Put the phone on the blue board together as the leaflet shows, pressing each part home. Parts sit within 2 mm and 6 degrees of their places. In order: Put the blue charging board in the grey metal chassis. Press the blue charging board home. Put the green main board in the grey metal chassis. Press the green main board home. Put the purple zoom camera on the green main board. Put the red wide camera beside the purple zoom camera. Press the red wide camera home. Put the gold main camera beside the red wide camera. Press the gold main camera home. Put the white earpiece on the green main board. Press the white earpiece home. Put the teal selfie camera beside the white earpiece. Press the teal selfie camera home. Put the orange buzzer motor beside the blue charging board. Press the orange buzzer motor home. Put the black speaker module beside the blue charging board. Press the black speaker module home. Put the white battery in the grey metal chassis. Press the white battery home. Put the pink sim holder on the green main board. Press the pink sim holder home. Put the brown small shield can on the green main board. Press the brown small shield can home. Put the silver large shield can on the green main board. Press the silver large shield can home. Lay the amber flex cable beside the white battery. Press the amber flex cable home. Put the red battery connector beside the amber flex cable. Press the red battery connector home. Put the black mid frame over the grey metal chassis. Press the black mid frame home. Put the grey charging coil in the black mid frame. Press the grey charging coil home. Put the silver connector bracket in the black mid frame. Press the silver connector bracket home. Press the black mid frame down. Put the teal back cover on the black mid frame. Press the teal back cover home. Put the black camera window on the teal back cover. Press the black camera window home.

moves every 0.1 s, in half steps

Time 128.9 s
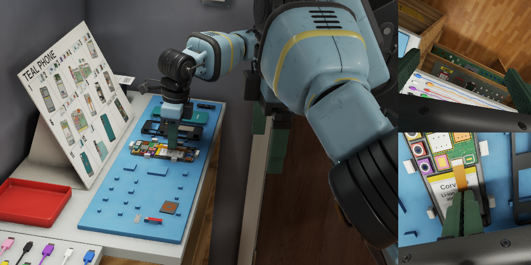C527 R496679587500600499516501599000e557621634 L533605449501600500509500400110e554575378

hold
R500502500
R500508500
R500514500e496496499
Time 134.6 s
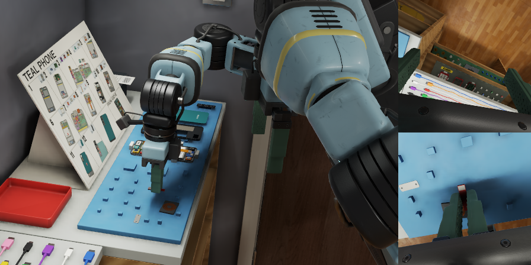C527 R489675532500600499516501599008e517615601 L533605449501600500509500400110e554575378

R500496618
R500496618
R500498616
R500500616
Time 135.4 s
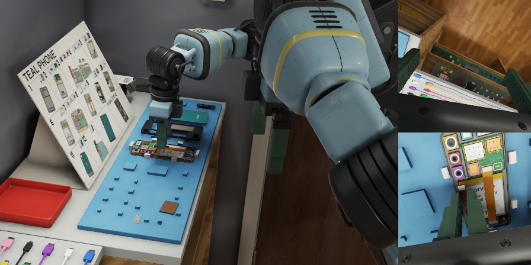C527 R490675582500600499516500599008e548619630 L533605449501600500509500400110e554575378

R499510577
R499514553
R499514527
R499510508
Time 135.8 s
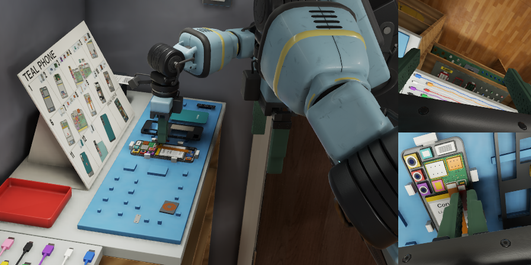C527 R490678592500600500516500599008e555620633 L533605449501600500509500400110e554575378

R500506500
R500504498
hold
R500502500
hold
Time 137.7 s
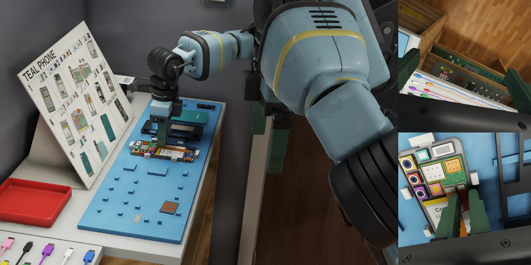C527 R490680592501600500516500599012e554621633 L533605449501600500509500400110e554575378

R494490501
R482494503500500502500e491490497
R480498501
R488498500
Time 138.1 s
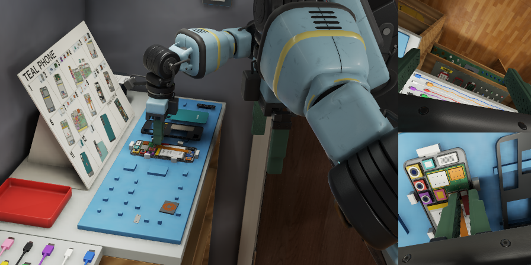C527 R487679592500600500516500599012e553619632 L533605449501600500509500400110e554575378

hold
hold
R500500502500500500488
R500502500
R500502500
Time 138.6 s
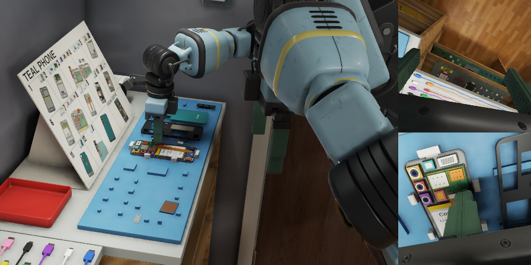C527 R486679592500600500516500599000e553619632 L533605449501600500509500400110e554575378

hold
R500504500
R500508500
R500514500
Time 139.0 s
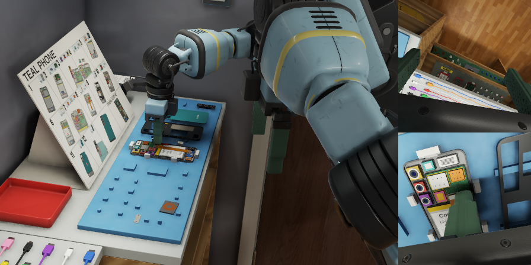C527 R486680592500600500516500599000e552619632 L533605449501600500509500400110e554575378

R500520500
R500530500
R500538500
R502542500
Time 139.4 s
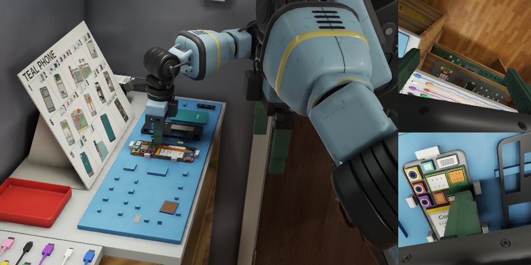C527 R486680592499600500516500599000e552620632 L534605448501600500509500400110e554575378

R502544500
hold
hold
R500522500
R500504500
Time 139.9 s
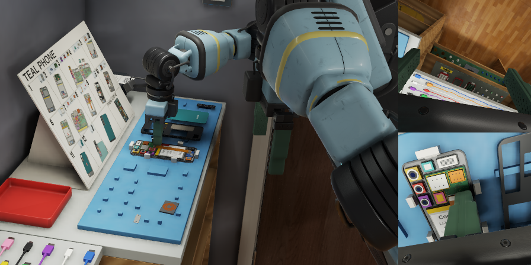C527 R486680592500600500516500599000e552620632 L534605448501600500509500400110e554575378

R500494500
R503486508500500500540
R520476545500500502540
R539474583500500500540
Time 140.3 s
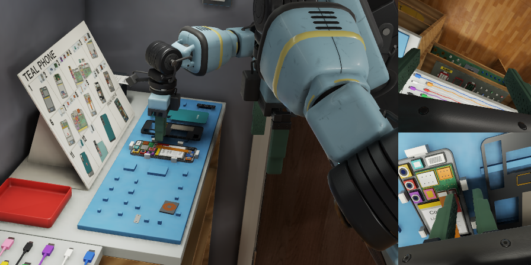C527 R489677598500600500516500599029e555620633 L533605448501600500509500400110e554575378

R542490592498500500540
R536508577498500500540
R520512545500500500531
hold
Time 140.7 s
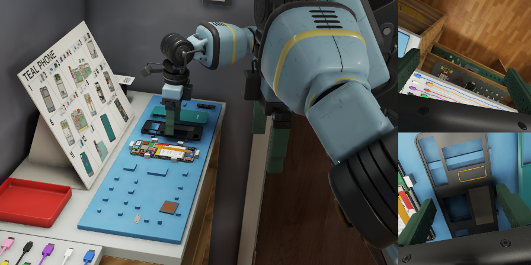C527 R496677612500600499516501599082e569620638 L534605449501600500509500400110e554575378

hold
hold
R500506500
R500510500502500498500
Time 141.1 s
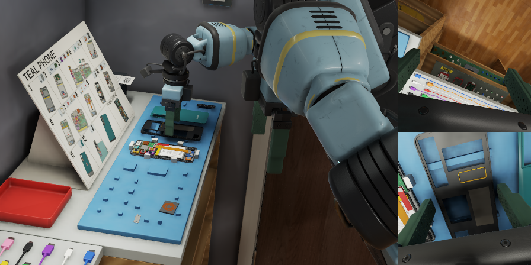C527 R496678612500600500516500599082e568620637 L534605449501600500509500400110e554575378

R500514500
R500512500
R502510500
hold
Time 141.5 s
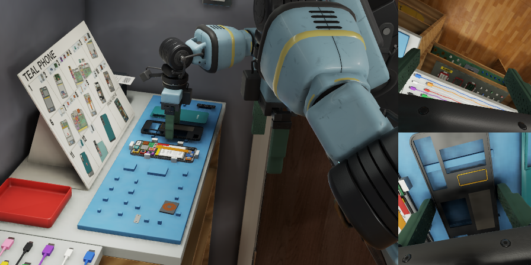C527 R496680612501600500516500599082e568621637 L533605449501600500509500400110e554575378

R500502500
hold
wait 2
R500500500500500500489
hold
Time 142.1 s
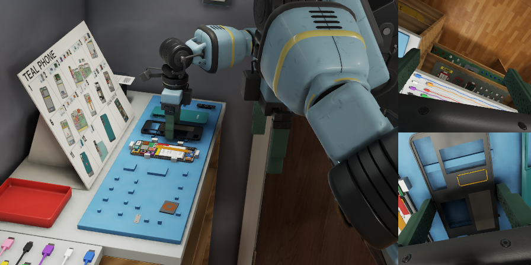C527 R496680612501600500516500599076e568621637 L533605449501600500509500400110e554575378

hold
hold
R500496500
R500490500
R495482472
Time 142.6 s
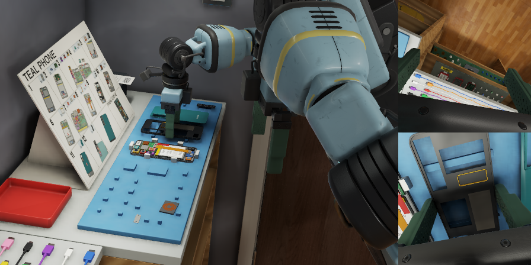C527 R496679612501600500516500599076e568621637 L533605449501600500509500400110e554575378

R489478423
R484484395500500500500
R485494399e442492482
R490504431498500500500e459490485
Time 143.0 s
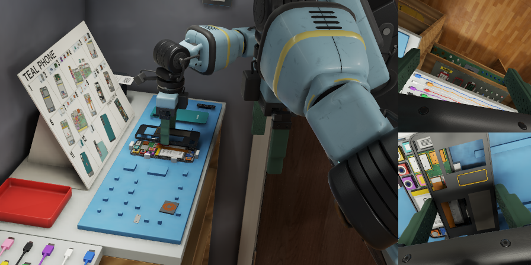C527 R493676593501600500516499599076e558620634 L533605448501600500509500400110e554575378

R495508468
R499508494
R500506502
hold
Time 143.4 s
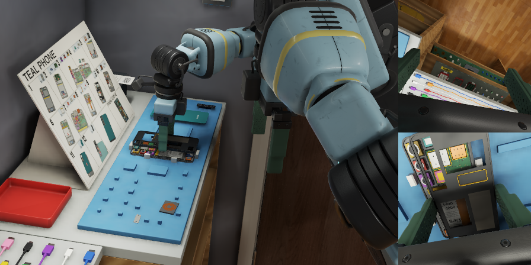C527 R492678589501600500516500599076e555619633 L533605449501600500509500400110e554575378

R500502500
hold
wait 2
R499500492
R497502484
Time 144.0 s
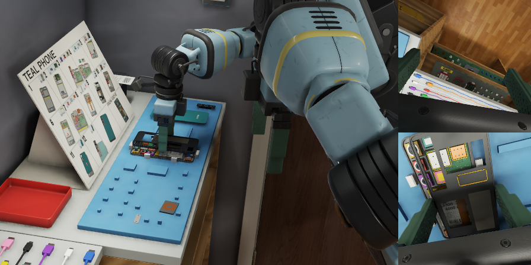C527 R492678589501600500516500599076e555619633 L533605449501600500509500400110e554575378

R497502480
R497502482
R498502488
R499504496
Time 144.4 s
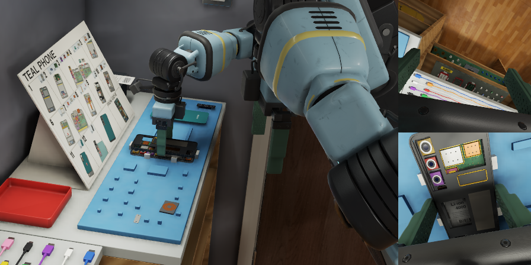C527 R491678585501600500516500599076e552619632 L533605449501600500509500400110e554575378

R500506500
R500508500
R500510500
R500508500
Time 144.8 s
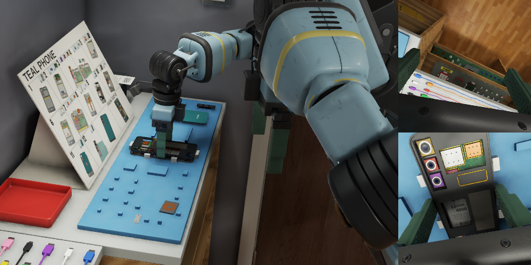C527 R491680585501600500516500599076e552620632 L533605449501600500509500400110e554575378

R500504500
hold
hold
R500502500500500500510
R500502500500500500503
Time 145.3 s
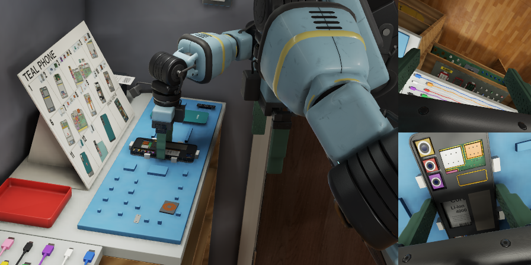C527 R491681585501600500516500599085e552620632 L533605449501600500509500400110e554575378

R500496500
R500484500
R496482501
R486490502
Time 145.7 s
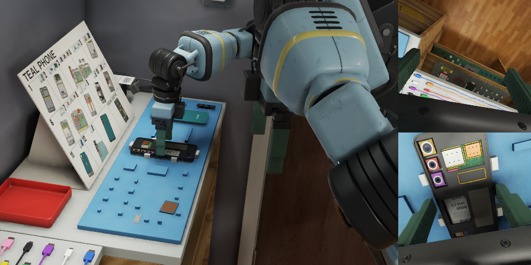C527 R491678585500600500516500599079e552619632 L534605449501600500509500400110e554575378

R484498503
hold
R498500500
R500500500500500502460
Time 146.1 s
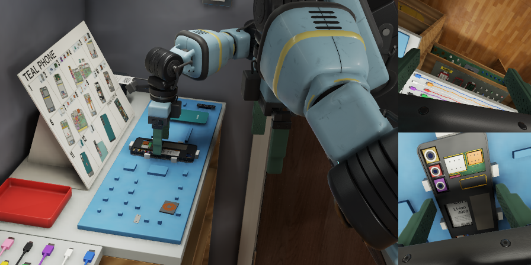C527 R489678586501600500516500599079e551619631 L533605449501600500509500400110e554575378

R500500500500500502460
R500502500500500500463
hold
hold
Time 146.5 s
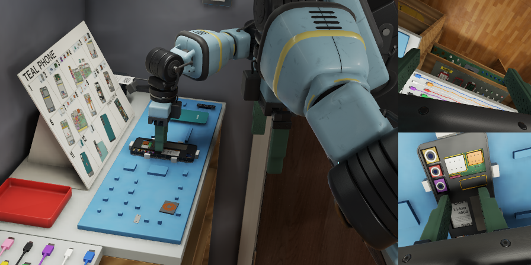C527 R489678585500600500516500599036e551619631 L533605449501600500509500400110e554575378

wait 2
R500506500
R500512500
R500518500
R500524500
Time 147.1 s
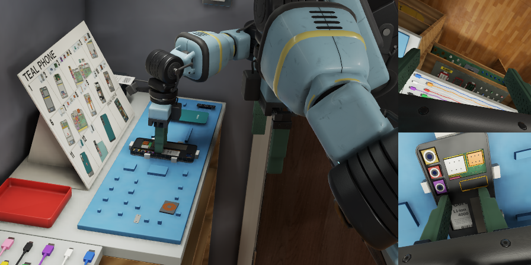C527 R489679585500600500516500599036e551620631 L534605448501600500509500400110e554575378

R502534500
R502540500
R502542500
hold
hold
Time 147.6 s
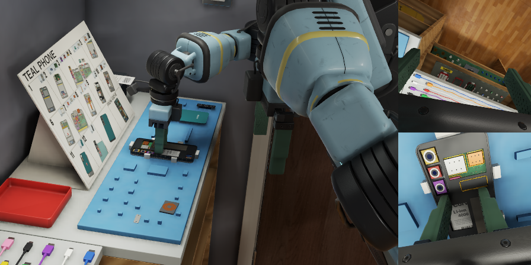C527 R489680585499600501516499599036e551620631 L534605448501600500509500400110e554575378

R502522502
R500502502
R500494500
R501486496498500500514
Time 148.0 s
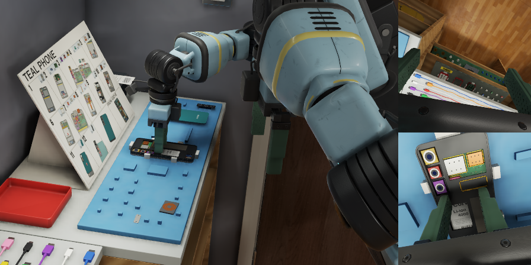C527 R489679585501600500516500599036e551620631 L533605449501600500510500400110e554575378

R504478475
R504476451500502500500
R506482420500504500500e455486473
R509488397500506500500e443484465
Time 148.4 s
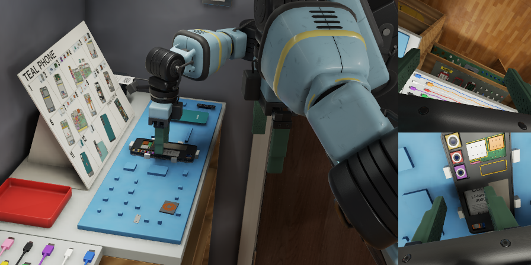C527 R490675575500600500517500598050e546618628 L534605449501600500509500400110e554575378

R510494383500506500500e431488453
R511500378500506500500e425490442
R511502374500506500500
R511506376500506500500
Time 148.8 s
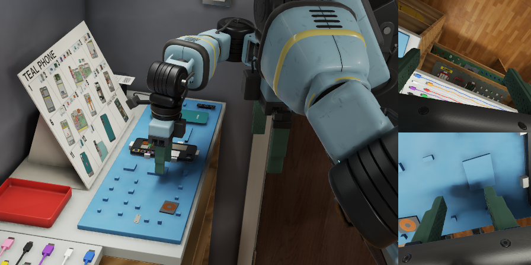C527 R492674549500600500522500598050e530616616 L533605449501600500509500400110e554575378

R510510383498506500500
R510512393498506500500
R508518417e454504433
R504522442500502500500e469500451
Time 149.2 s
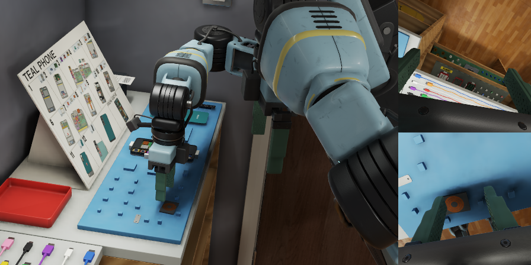C527 R494677526500600500525500597050e517617600 L533605448501600500509500400110e554575378

R503514471e486504476
Re497502494
hold
hold
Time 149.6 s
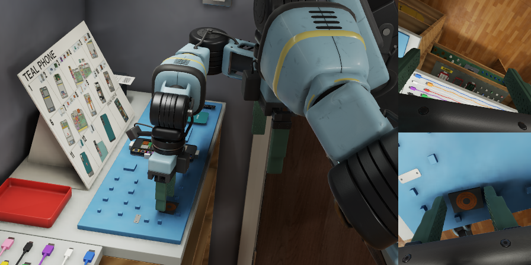C527 R494679523500600500526500597050e515617597 L533605449501600500509500400110e554575378

R500506500
R500512500
R500516500
R500514500
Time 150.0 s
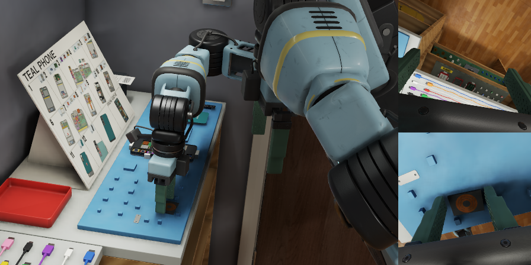C527 R494681523500600500526500597050e515618597 L533605449501600500509500400110e554575378

R500510500
R500506500
hold
hold
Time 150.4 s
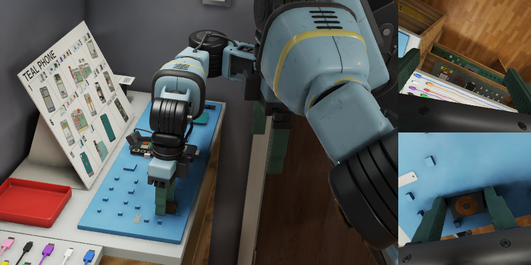C527 R494682523500600500526500597050e515619597 L534605449501600500509500400110e554575378

R500504500500500500490
hold
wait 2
R500496500
R500482500
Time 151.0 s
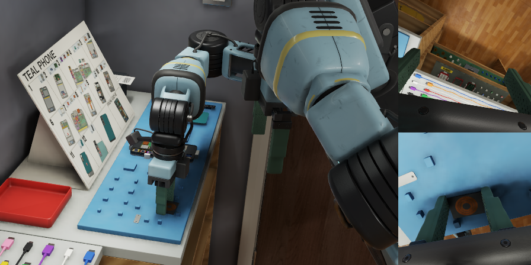C527 R494682523500600500526500597043e515619597 L533605449501600500509500400110e554575378

R498472513498508500500
R500474535500524500500
R503482562500544500500
R503486589500562500500
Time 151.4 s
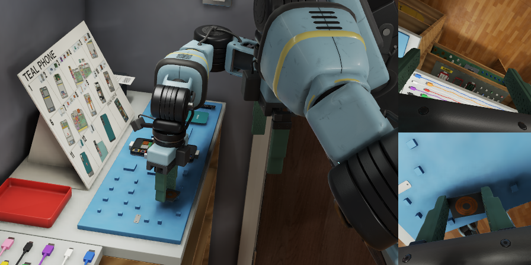C527 R494677530499600500542501591043e519617603 L533605448501600500509500400110e554575378

R502490607500574500500e565494580
R502494617500582498500e575496580
R502496619500584498500e583504579
R503498621500586500500e585506569
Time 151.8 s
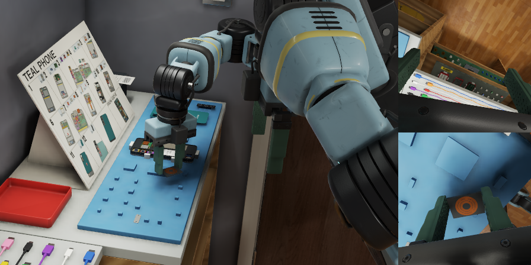C527 R495675554500600499586501552043e535617621 L533605449501600500509500400110e554575378

R504500617502582500500e581506557
R503502609502576500500e575506546
R502508591502564500500
R499512567500550500500
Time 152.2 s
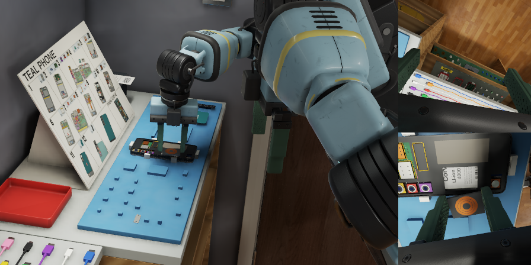C527 R496676578499600500600501498043e551618631 L534605449501600500509500400110e554575378

R501514540500530500500
R501512518500512500500
R499510504
R498506498
